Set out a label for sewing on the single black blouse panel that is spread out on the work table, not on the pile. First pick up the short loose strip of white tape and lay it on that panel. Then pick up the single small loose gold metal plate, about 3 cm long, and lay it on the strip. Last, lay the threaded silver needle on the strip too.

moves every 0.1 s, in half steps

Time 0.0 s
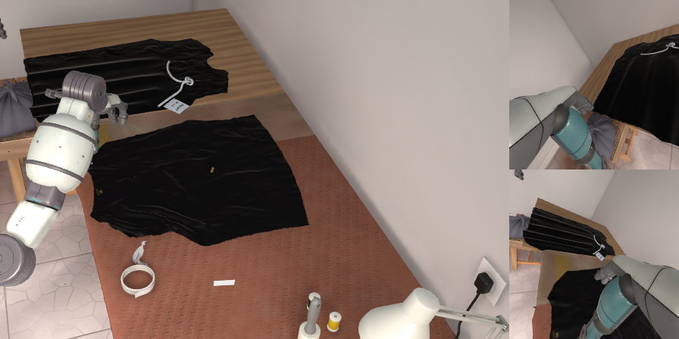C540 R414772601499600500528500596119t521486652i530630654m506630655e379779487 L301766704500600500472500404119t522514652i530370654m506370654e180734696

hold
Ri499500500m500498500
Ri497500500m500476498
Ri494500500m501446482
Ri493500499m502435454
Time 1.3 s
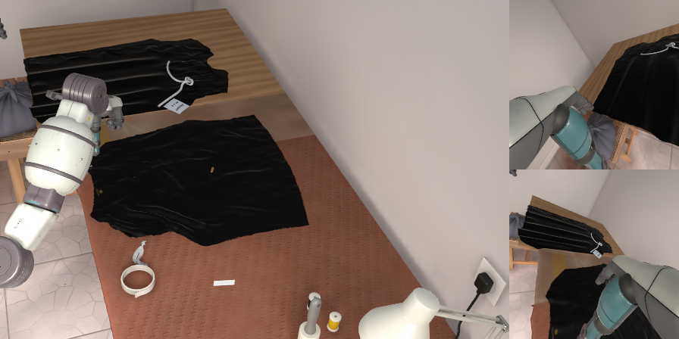C540 R416772599499600500532500595076t522490653i522619656m508554593e378780486 L301766704500600500472500404119t522514652i530370654m506370654e180734696

R542512454500532500500t500510501i500493499
R545514447500536498500t500510500i500492499
R545514447500538498500t500510500i500491500
R544516451499538498500t500510499i500490495
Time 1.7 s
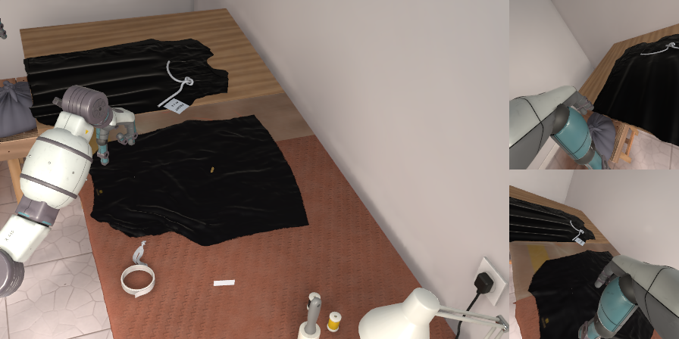C540 R426775588499600501557499582055t522505653i522606654m508554593e373784482 L301766704500600500472500404119t522514652i530370654m506370654e180734696

R542514452499538498500t500509499i501490490
R542512454499538498500t500509493i502491485
R540512454500538498500t501511486i502492486
R539512456500540500500t502510483i502491491
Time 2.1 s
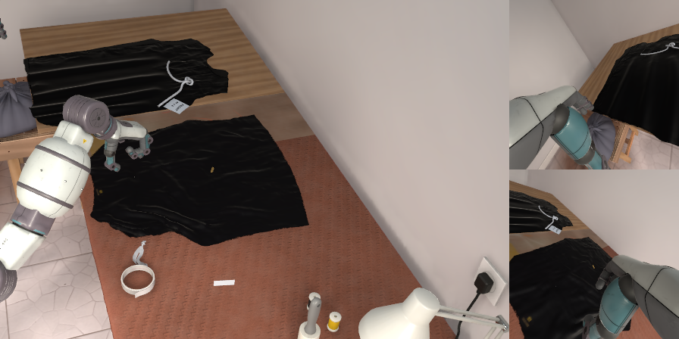C540 R435778578500600501578499563033t523520643i524592637m508554593e369787479 L301766704500600500472500404119t522514652i530370654m506370654e180734696

R539512458498540500500t502506487i502491496
R538512460499538498500t501506493i501494499
R536512459499538498500t500508498i500495500
R534512459499538498500t500509499
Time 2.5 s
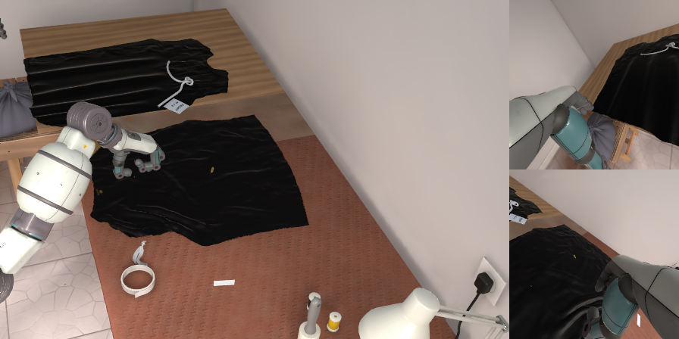C540 R443780569501600501593499538020t524529633i525584635m508554593e367788478 L301766704500600500472500404119t522514652i530370654m506370654e180734696

R534512459499538498500t500501501i501496499m500500498e496494491
R536512459499538498500t500498500i500499500m501500500
R536510461500538498500t500501500
R533510463500538498500t500502499i500498500
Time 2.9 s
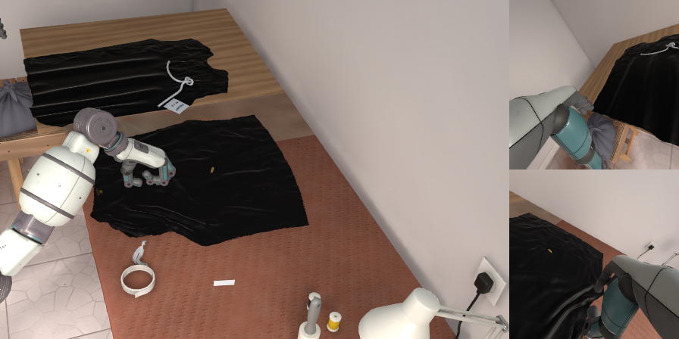C540 R451783560501600501599498510017t524531633i526582635m509554593e366788477 L301766704500600500472500404119t522514652i530370654m506370654e180734696

R533510463499538498500t501509497i502492497m500500497
R535510463499538498500t500501500i500501500m499500500
R535510463498538500500t500501501
R533512463498538500500
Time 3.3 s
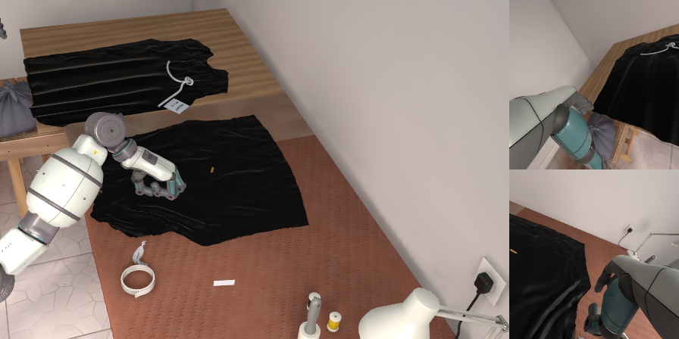C540 R458785552502600500598498482014t524534633i526582635m508554593e368787478 L301766704500600500472500404119t522514652i530370654m506370654e180734696

R533512463499538498500
R536510461499538498500e513488505
R536510461500538500500e517486508
R535510463500538500500e516490512
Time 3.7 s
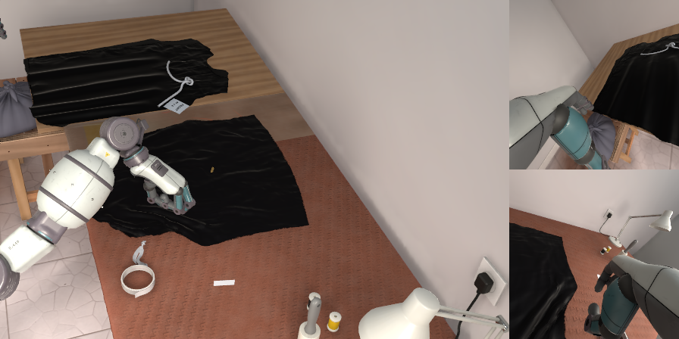C540 R466788544502600500589498455014t524534633i526583635m508554593e371785480 L301766704500600500472500404119t522514652i530370654m506370654e180734696

R533512463499538498500e515490514
R534512461499538498500e517488514
R536514461499538498500
R536516461498538500500
